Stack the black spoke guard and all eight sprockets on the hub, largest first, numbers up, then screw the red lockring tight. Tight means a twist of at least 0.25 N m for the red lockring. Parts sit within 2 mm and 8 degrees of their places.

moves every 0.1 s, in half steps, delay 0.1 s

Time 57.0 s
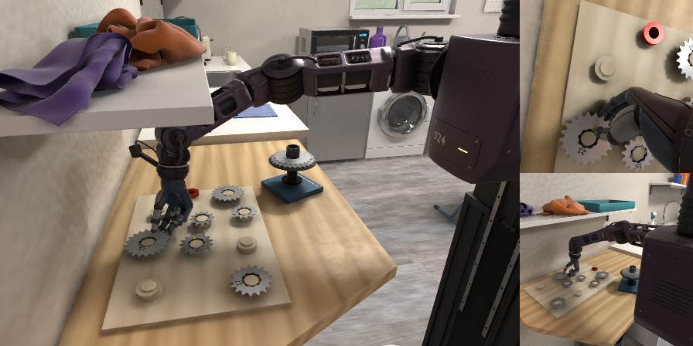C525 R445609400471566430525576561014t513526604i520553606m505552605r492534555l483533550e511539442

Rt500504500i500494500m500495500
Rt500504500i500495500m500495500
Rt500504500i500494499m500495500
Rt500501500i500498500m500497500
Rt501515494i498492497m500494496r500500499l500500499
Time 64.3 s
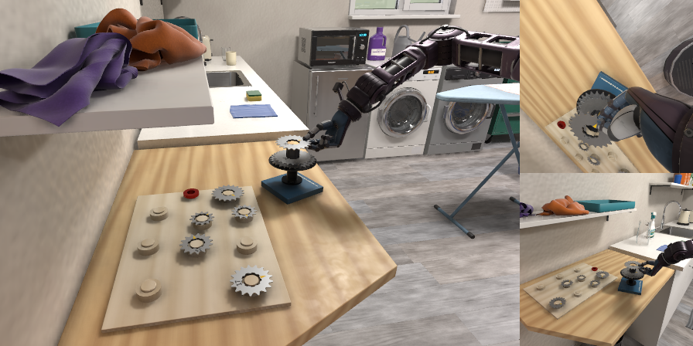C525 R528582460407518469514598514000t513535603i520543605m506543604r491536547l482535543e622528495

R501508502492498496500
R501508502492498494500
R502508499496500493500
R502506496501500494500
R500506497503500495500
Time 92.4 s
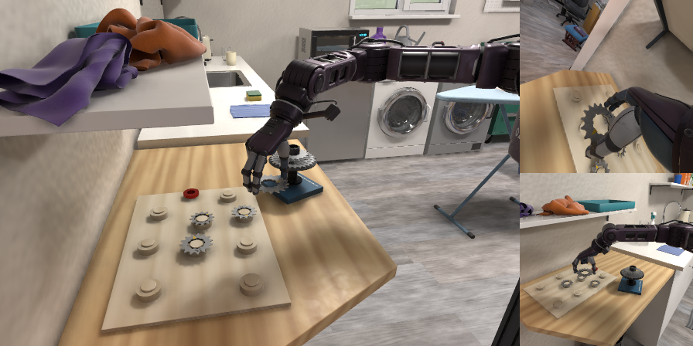C525 R504576401498600497429497430069t513498605i520580606m506580605r492535551l482534546e566534469

R532476611499492498500e551494585
R533492613500492497500e559506581
R533496613502492499500e562506576
R533500613502494499500
R533504613499494498500
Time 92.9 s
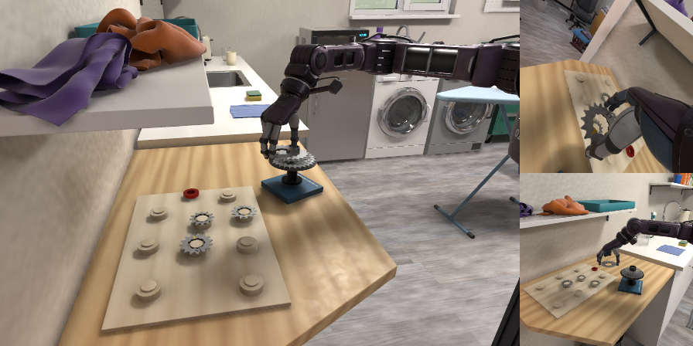C525 R511573426499600497433497426069t513498604i520580606m506580605r492535550l482534545e576534485

R533512610500494497500
R531522607500492497500
R529532598
R520530574500496500500
R514524548500496500500
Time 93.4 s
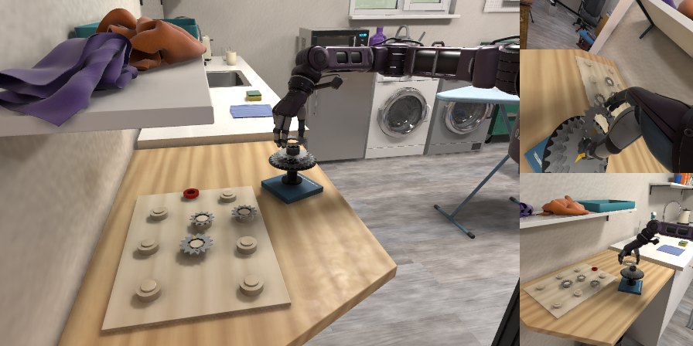C525 R518579455500600496437497422069t513498604i520580606m506580605r492535550l482534545e593538499

R508512522
hold
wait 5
R502498496
hold
hold
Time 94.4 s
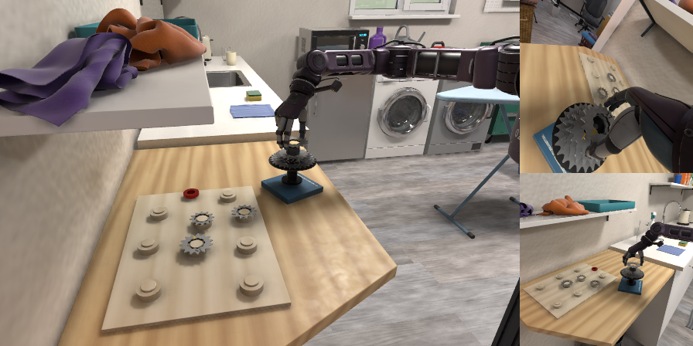C525 R519581458500600496438497422069t513498604i520580606m506580605r492535550l482534545e594539499

hold
R502504499
R502510499500500503500
hold
hold
hold
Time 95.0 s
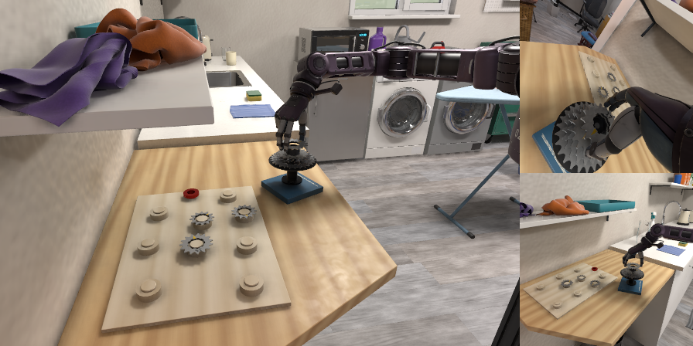C525 R519582458499600496438496422069t513498604i520580606m506580605r492535550l482534545e595540500

R500502497498500501500
Rt499506501i500498500
R500502497498498501500
Re501492502
hold
hold
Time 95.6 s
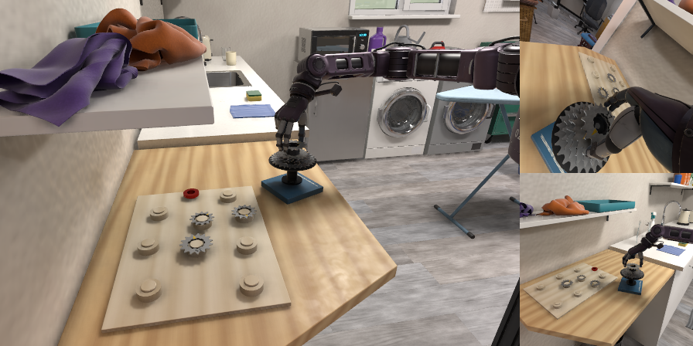C525 R519583457498600495439495421069t512499605i520581605m506580605r492535550l482534545e595539500

hold
hold
R504500499
Rt501505501i499497500
R502498499
hold
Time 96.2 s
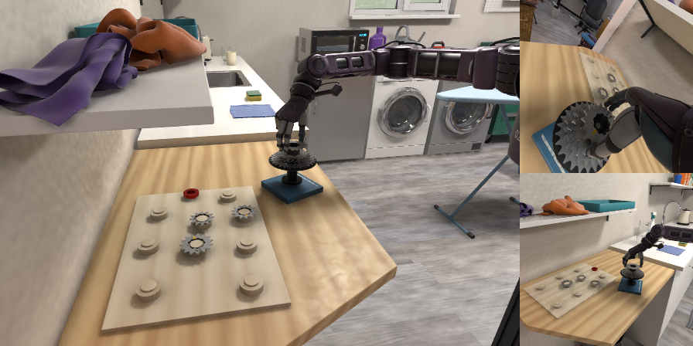C525 R519583458498600495439495421069t512499605i520580605m506580605r492535550l482534545e595539500

hold
hold
R503500497
hold
R503502497
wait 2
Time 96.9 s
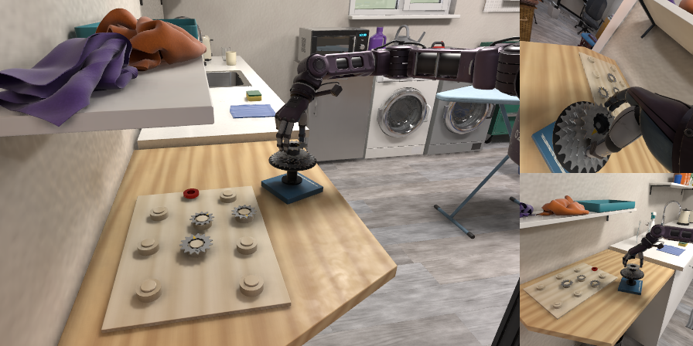C525 R519583458498600495439495421069t513498605i519580605m506580605r492535550l482534545e595539500

hold
Rt500503500i500499500m500499500
Rt500499500i500499500m500499500
R500500497t500498500i500502500m500502500
Rt500496500i500504500m500504500
Rm500504500
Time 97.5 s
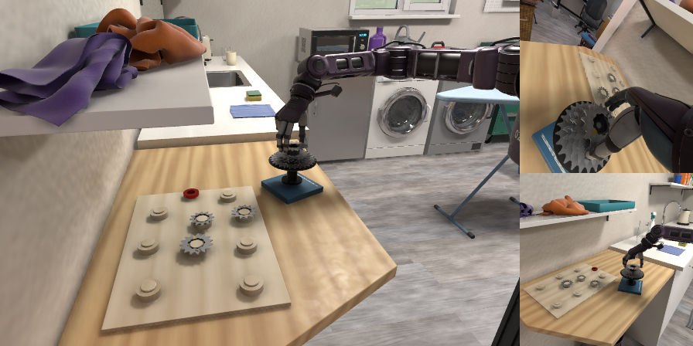C525 R519583458498600495439495421074t513496605i519583605m506582605r492535550l482534545e595539500

Rt500499500i500503500m500503500r500500501l500500501
Rr500500502
Rt500499500l500500501
Rt500499500r500500502l500500501
Ri501499501l500500501
Rr500500502l500500501
Rl500500501
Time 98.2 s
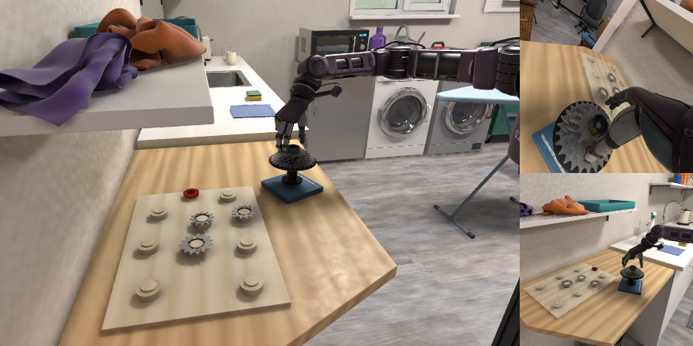C525 R519584458498600495439495421079t513493604i520586605m506585605r492535553l482534547e595539500

Rl500500501
Rr500499501l500500501
Rl500500501
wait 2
R502480499l501499501
R502464499
R503458497
R503466497
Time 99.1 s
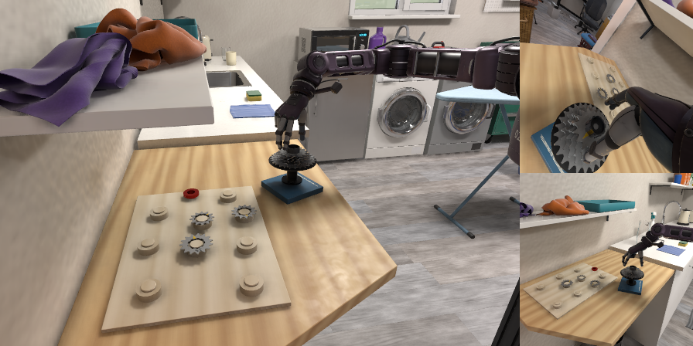C525 R519579458498600495439495421079t513493604i520585606m506585605r492534555l482533550e595538500

R500480497
R500492497
hold
hold
B504501500
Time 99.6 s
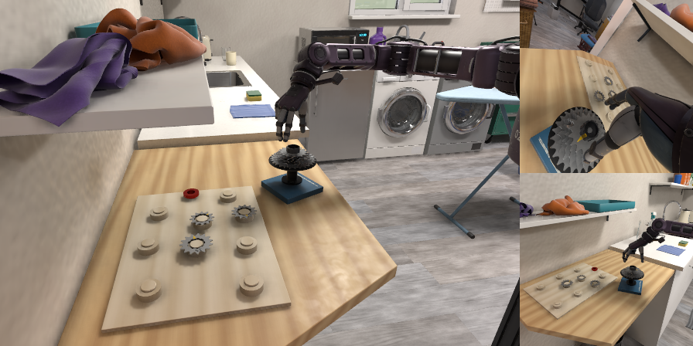C525 R519576457498600495439495421079t513493604i520585606m506585605r492534555l482533550e595537500

B516505500
B532510500
B544514499
B547515499
B541513500
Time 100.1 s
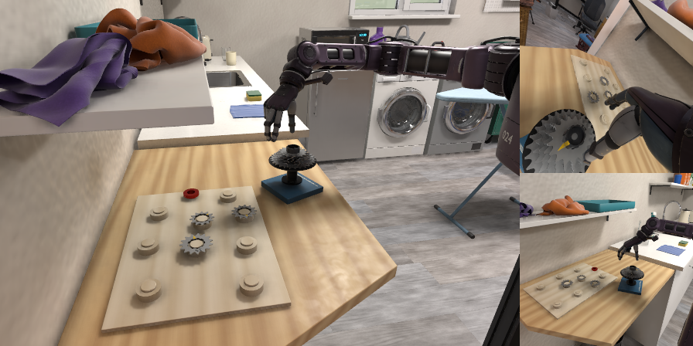C525 R505576454498600495439495421079t513493604i520585606m506585605r492534555l482533550e578537496

B526509500
hold
hold
hold
R499500498
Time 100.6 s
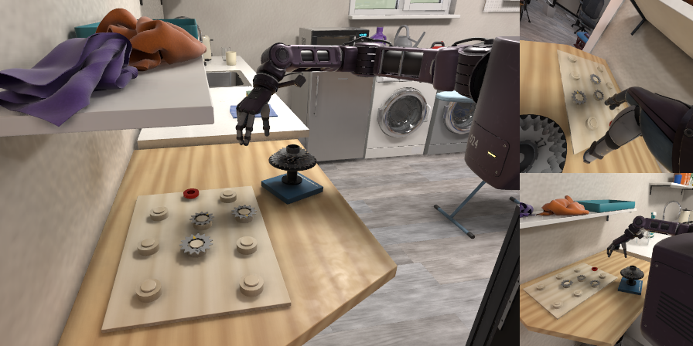C525 R497575452498600495439495421079t513493604i520585606m506585605r492534555l482533550e573537495

hold
hold
hold
hold
R493506479
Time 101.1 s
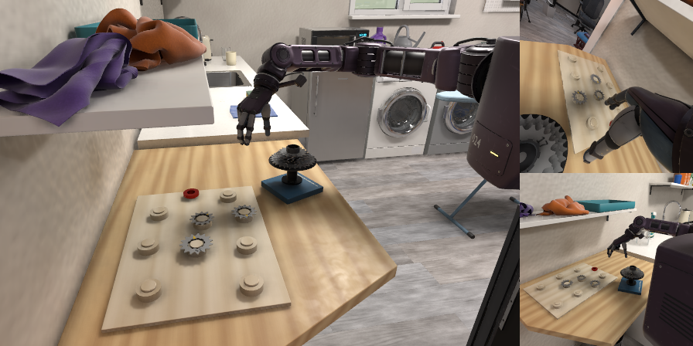C525 R496576452498600495439495421079t513493604i520585606m506585605r492534555l482533550e572537494

R482518456
R467528429502502499500
R460530414
R457528403503502500500
R457528401
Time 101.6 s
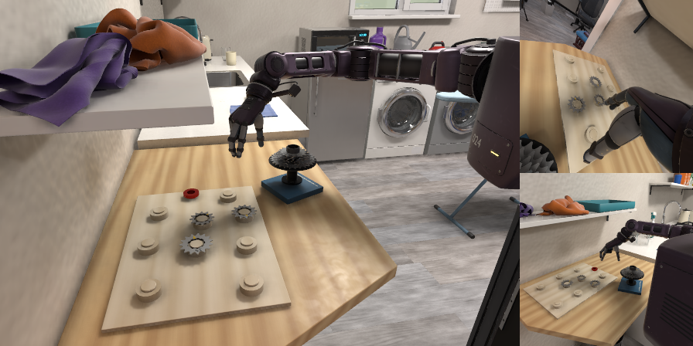C525 R489581438499600495438496422079t513493604i520585606m506585605r492534555l482533550e561540486

R456526402501502502500e439508439
R457528403501502502500e440502433
R457532403e442508426
R459538407501502502500
R459546409501504502500
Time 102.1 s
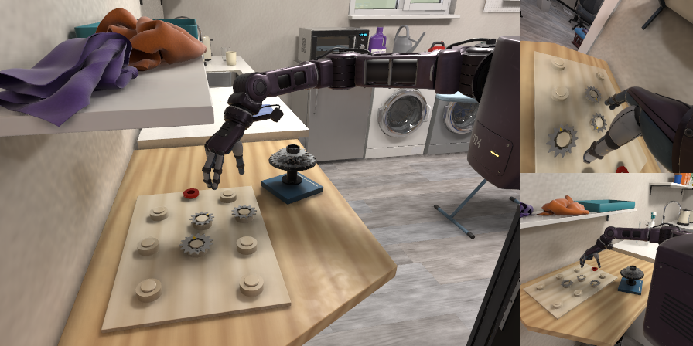C525 R478589414499600497437497422079t513493604i520585606m506585605r492534555l482533550e546542468

R460552414
R463552417503502500500
R465550420
R472538438503502503500
R481526458
